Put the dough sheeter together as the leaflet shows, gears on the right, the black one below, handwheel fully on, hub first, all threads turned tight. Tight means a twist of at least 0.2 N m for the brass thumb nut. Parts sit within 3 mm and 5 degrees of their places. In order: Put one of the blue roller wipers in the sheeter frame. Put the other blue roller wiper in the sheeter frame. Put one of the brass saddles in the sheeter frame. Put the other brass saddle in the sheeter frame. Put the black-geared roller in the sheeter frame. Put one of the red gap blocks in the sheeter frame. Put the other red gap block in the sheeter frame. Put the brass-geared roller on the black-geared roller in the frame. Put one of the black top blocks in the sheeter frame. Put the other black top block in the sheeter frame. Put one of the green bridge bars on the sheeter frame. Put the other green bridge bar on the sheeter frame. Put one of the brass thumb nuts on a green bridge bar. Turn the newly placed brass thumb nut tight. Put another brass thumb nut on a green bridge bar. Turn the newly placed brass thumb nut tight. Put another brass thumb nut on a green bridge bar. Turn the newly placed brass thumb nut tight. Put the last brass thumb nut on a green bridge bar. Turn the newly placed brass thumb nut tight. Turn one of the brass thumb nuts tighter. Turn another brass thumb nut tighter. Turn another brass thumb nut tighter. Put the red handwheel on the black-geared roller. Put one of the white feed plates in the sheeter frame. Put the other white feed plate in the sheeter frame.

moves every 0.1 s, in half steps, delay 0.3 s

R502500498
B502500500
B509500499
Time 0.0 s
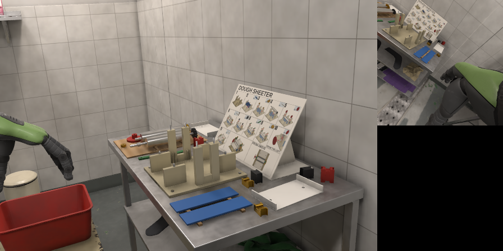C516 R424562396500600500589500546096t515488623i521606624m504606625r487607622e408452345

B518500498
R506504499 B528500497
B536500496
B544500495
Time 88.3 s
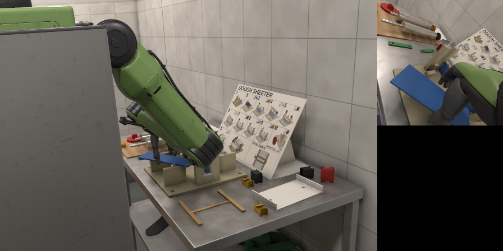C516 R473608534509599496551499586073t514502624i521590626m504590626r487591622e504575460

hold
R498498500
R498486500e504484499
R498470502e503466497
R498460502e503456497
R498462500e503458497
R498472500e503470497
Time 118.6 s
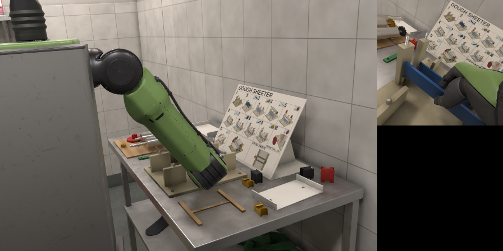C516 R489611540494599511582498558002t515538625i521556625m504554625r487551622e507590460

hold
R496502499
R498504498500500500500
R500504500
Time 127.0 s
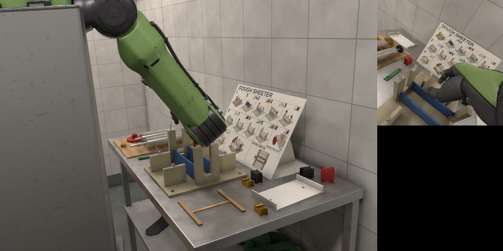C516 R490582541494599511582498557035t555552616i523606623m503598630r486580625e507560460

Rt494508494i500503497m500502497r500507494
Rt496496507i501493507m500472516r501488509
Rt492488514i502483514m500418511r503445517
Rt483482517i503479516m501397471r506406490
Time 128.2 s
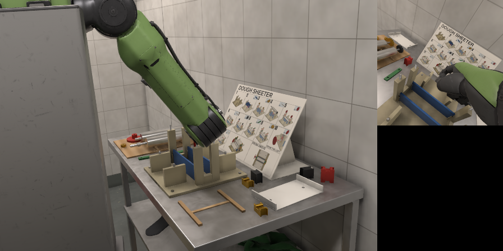C516 R490582541494599511582498557000t533581595i529610621m506539566r490537560e507560460

B500500449
B500500439
R500502500 B500500434
B500500434
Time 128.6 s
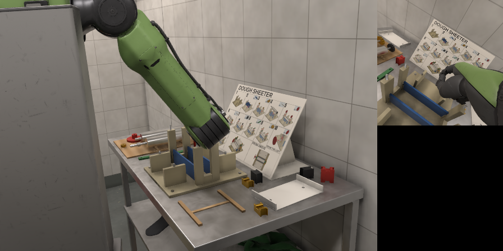C516 R501582534495599512587498549000t533578595i529610622m506540564r490538559e511560452

B500500439
B500500449
B500500464
B501500481
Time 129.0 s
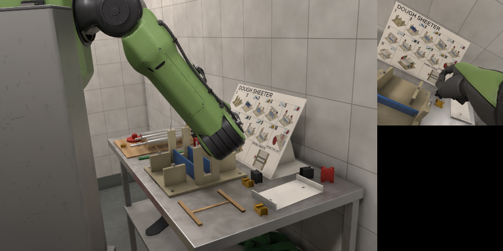C516 R523582515498599513595498531000t533578595i529610622m506540564r490538559e515560434

hold
R492502510
hold
R493504504
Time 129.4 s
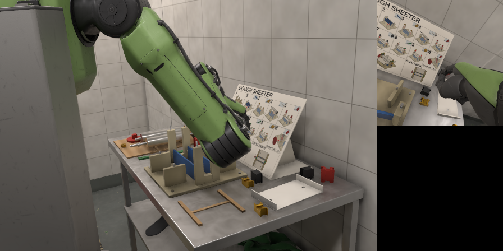C516 R530582508498599513597498524000t533578595i529610622m506540564r490538559e516560427

hold
hold
hold
R497520505496496499500
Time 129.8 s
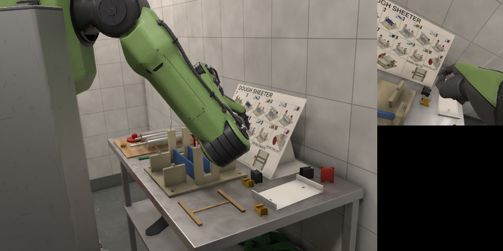C516 R529582509498599513597498525000t533578595i529610622m506540564r490538559e516560428

R503540503493490497500
R510556500491486498500
R514564497489484496500
R511560494489484496500
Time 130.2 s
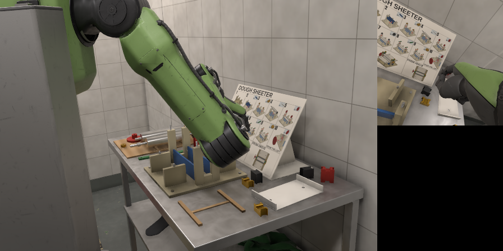C516 R530584508498599511596499527000t533578595i529610622m506540564r490538559e516560427

R507550494491486498500
R503540497493490497500
R500528498496494499500
R498516500498496498500
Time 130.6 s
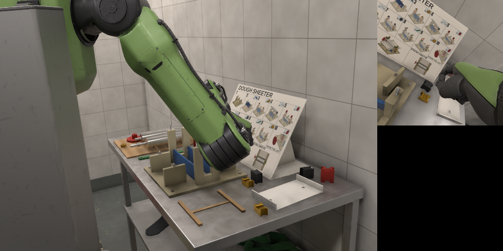C516 R534597506500600502592499539000t533578595i529610622m506540564r490538559e515560422

R497508503
hold
hold
hold
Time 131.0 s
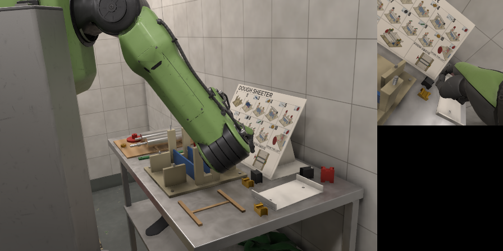C516 R535601505500600500590500543000t533578595i529610622m506540564r490538559e515560421

hold
R493504506
R491506506498500500500
R491506506
R493504506500500500500
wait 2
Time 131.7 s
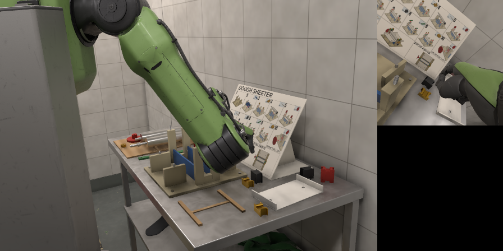C516 R534601505500600500590500543000t533578595i529610622m506540564r490538559e514561421

R495506503
R495516505e500514500
R493534506e500530500
R493548506e498542498
R495554503e498544498
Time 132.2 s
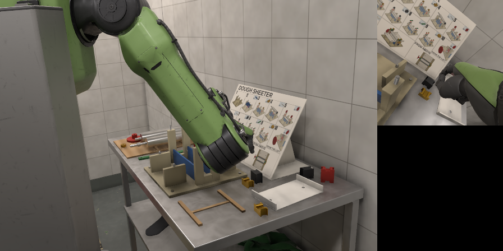C516 R534601506500600500590500543000t533578595i529610622m506540564r490538559e514561421

R495554503e498544498
R493546504e500544498
R493532506e502538500
R495516505
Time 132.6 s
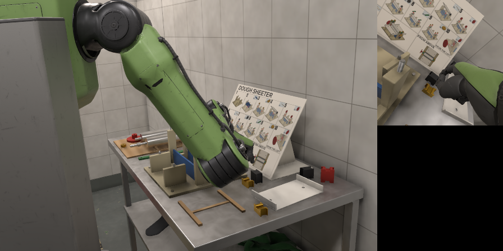C516 R534612506499600500590501543000t533578595i529610622m506540564r490538559e514569421

hold
hold
hold
hold
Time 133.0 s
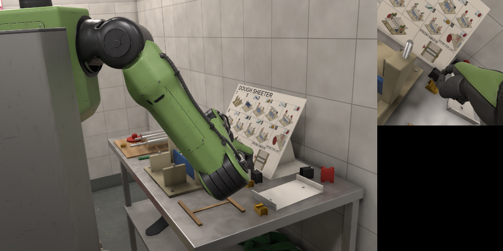C516 R534617506500600500590500543000t533578595i529610622m506540564r490538559e514576421

R496504501
R497504497500502500500
hold
hold
hold
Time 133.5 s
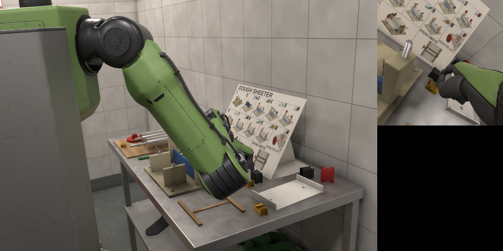C516 R534617505500600500591500542000t533578595i529610622m506540564r490538559e514576420

R495506505
R495514505e500512500
R495530503e500528500
R495544503e500538498
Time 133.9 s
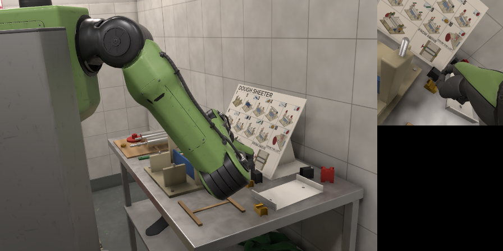C516 R534617505500600500591500542000t533578595i529610622m506540564r490538559e514576420

R495548503e500542498
R495544505e500542500
R495530505e502532500
Re502514500
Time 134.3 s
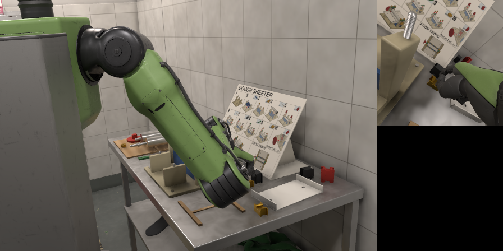C516 R535623505500600500591500542000t533578595i529610622m506540564r490538559e514581420

hold
hold
hold
R489504498
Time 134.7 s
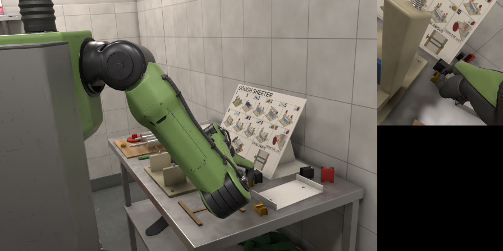C516 R534628505500600500591500542000t533578595i529610622m506540564r490538559e514587420

R483504496
R479502496498500502500
R477502497
R477502497500498502500
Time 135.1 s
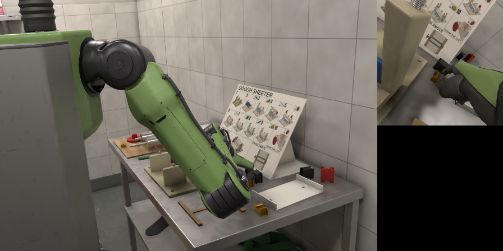C516 R534628504499600500591500542000t533578595i529610621m506540564r490538559e514587420

R479504496
R479504496500498502500
R481504498
hold
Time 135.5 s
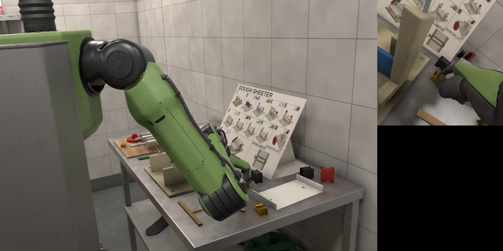C516 R530627503498600500590502543000t533578595i529610621m506540564r490538559e513587419

R497504505
R499504506
hold
hold
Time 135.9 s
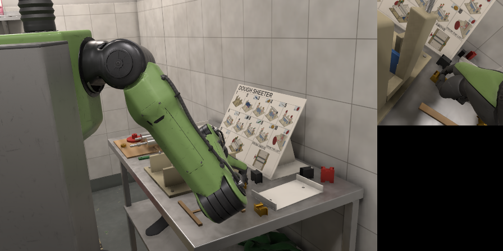C516 R528628502497600500590503543000t533578595i529610621m506540564r490538559e512588417

hold
R495498503
R495484503e500484500
R495470503e500466500
R495462503e500458500
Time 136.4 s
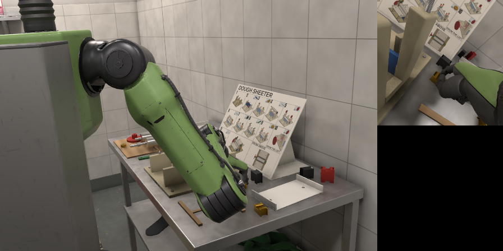C516 R528627502497600500590503543000t533578595i529610622m506540564r490538559e512588418

R497464503e500458498
R497476503e500470498
hold
hold
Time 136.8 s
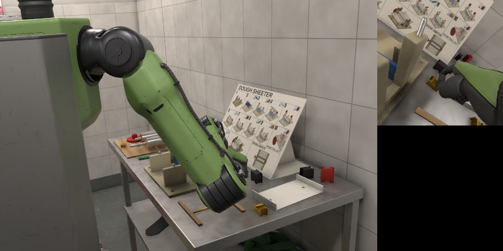C516 R528619502497600500590503543000t533578595i529610622m506540564r490538559e512579418

hold
hold
hold
Rt500497504i499500500m500500501
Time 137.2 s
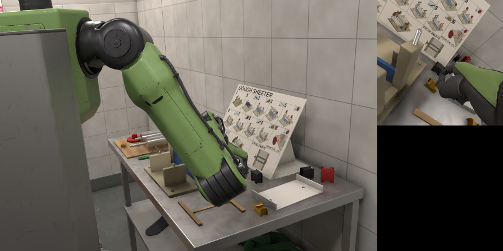C516 R529618502497600500590503543000t533578595i529610622m506540564r490538559e512578418

Rt498479520i497499501m500497514r500497507
Rt492451531i494497502m499516546r500500533
Rt487426525i494496503m499544557r498528558
Rt485434510i495497502m499565542r498565552
Rt489456497m499551515r498562527
Rm500528501r500537504
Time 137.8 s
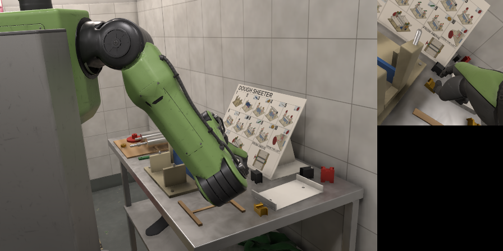C516 R529618502497600500590503543015t529546621i524608623m505543598r490534582e512578418

Rr500516498
Rt499497499r500509499
hold
hold
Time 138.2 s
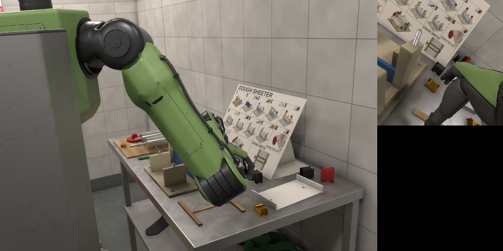C516 R529618502497600500590503543096t516491624i521605625m504603626r488598623e512578418

hold
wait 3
R506486517500506498500t500514502i500492501m500492500r500492500
R517466531499512496500t500517502i500488501m500488500r500488500
R522456536499516496500t500515501m500489500r500489500
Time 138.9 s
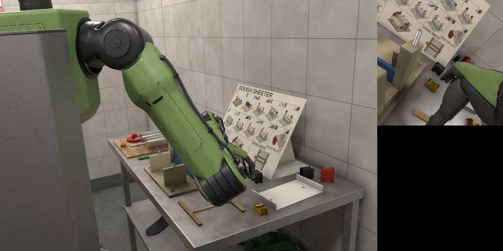C516 R529618502497600500590503543096t515488623i521604625m504606625r488607622e512578418

R522454534499518496500t500510500i501495499m500488500r500489500
R516462527500514498500t500510500i500494499m500488500r500489500
R510472518500510498500t500511500i500491500m500488500r500489500
R504486511t500504500i500491500m500489500r500489500
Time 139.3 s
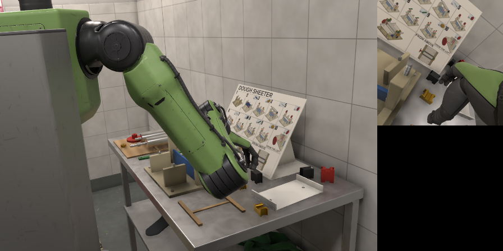C516 R534608508499600500594501533072t515506625i521592626m504593625r488593622e515577428

Rt500502500i500491500m500495500r500495500
Rt500502500i500497500m500496500r500496500
Ri500496500
Ri500498499
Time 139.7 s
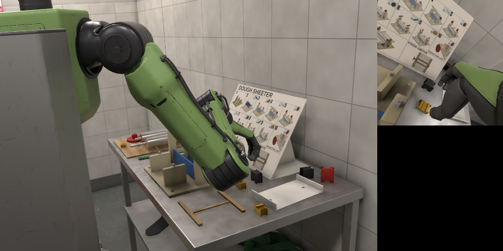C516 R536604510500600500596500529051t515514625i521581626m504579626r488580622e516577432

R493508504
R495520503i500499500e500518500
R495538505e500536500
R495550505e498544500
R493550506e498544500
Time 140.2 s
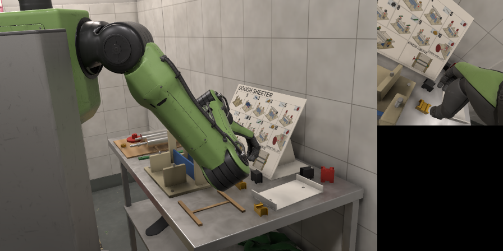C516 R536604510500600500596500529046t515516625i521577625m504577626r488578622e516577432

R493542506e498544502
R493528506e501534504
hold
hold
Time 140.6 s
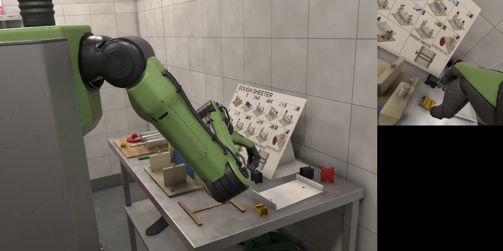C516 R536614510500600500596500529046t515516625i521577626m504577626r488578622e516585432

hold
hold
hold
R495512505e500508500
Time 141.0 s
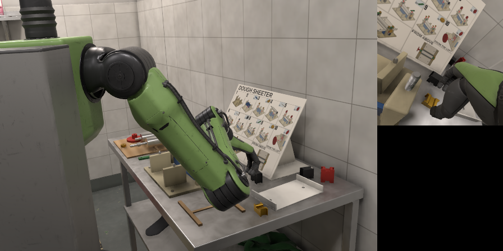C516 R536617510500600500596500529046t515516625i521577626m504577626r488578622e516590432

R495528505e500524500
R495542503e500538500
R495546503e500544500
R495540505e500540502
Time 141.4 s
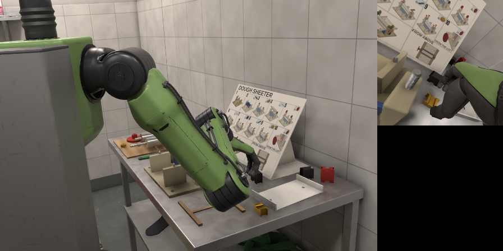C516 R536619510500600500596500529046t515516625i521577626m504577626r488578622e516592432

R495526505e498526502
hold
hold
hold
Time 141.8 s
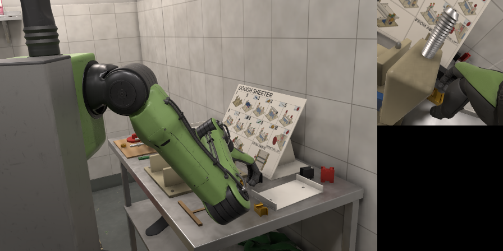C516 R536627510500600500596500529046t515516625i521577626m504577626r488578622e516598432

hold
Rt500504500i500496500m500496500r500496500
Rt500512500i500487500m500488500r500488500
Rt500513500i500487500m500488500r500487500
Rt500506500i500497500m500495500r500492499
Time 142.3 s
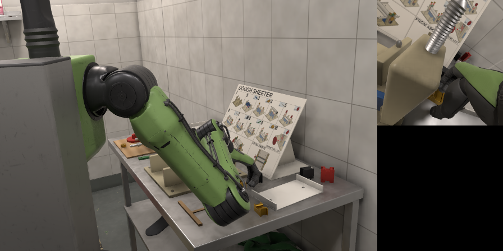C516 R536627510500600500596500529046t515516625i521577626m504577626r488578622e516599432

Rt500507498i500496499m500498499r500495499
Rt501513496i500491497m500496498
Rt502520494i500487497m500493498r500494500
Ri500488496
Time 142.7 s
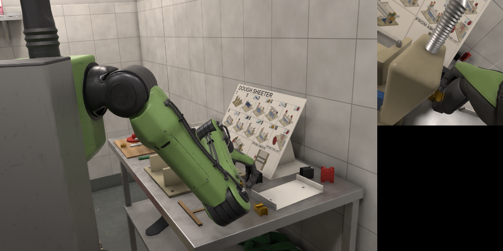C516 R536627510500600500596500529024t515528625i521566626m504566626r488565622e516599432

hold
Rm500494498
Rt502518494i499489497
hold
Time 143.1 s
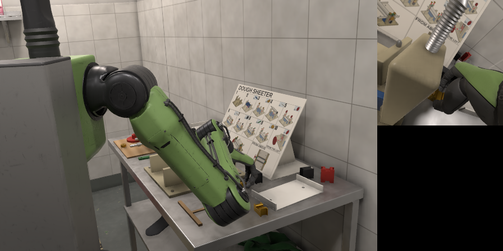C516 R536627510500600500596500529019t515531624i522563625m504565625r488559621e516599432

hold
R495500505
R495490505e498488500
R495474505e498472500
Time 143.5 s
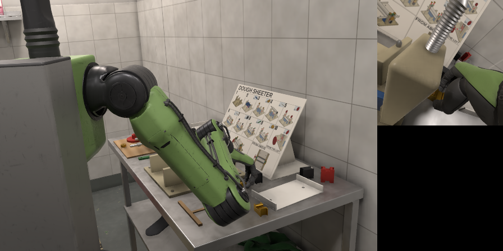C516 R536627510500600500596500529019t515531624i521564625m504565625r488559621e516599432

R495460503e500460500
R495450503e501456504
R495446503e501454504
R495452505e500456502
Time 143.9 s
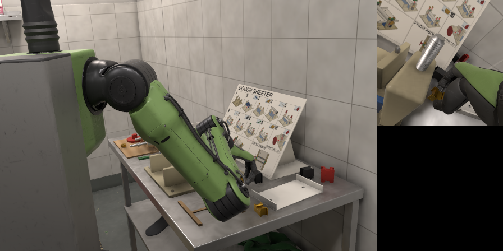C516 R536621510500600500596500529019t515531624i521564626m504565625r488559621e516594432

R495460505e500458500
R495460503e500458500
R495458503t502516495e500458500
R495464505e498458498
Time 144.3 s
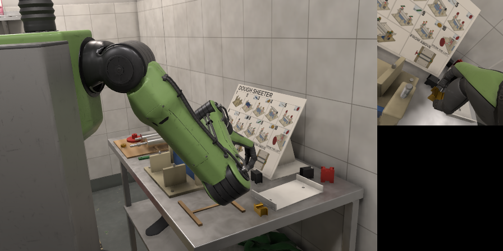C516 R536611510501600500596499529019t515531624i521564626m504565625r488559621e516586433

R495478505e497468497
hold
hold
hold
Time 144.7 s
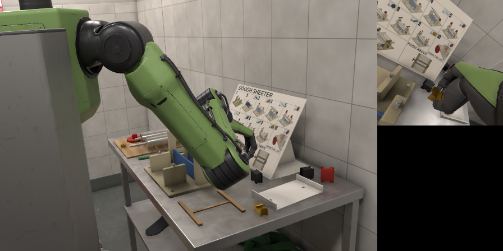C516 R536602510500600500596500529019t515531624i521564626m504565625r488559621e516576432

hold
R499502506503494495500
R504502507509486492500
R508502509514478487500
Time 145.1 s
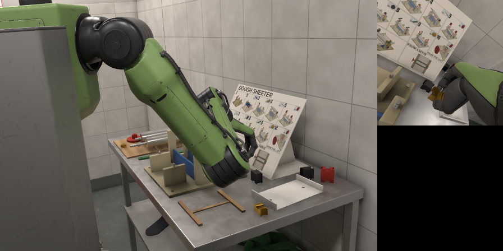C516 R536602510500600500596500529019t515531624i521564626m504565625r488559621e516575432

R510502508517474486500
R510500508517472486500
R508498509516470486500
R506494509516470488500
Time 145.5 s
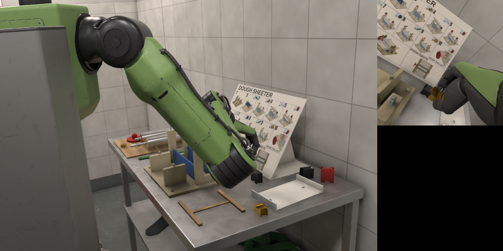C516 R539602511508599510590489542019t515531624i521564626m504565625r488559621e521571424

R506492509516470490500
R504490507514468491500
R500486508511466494500
R496482511509466494500
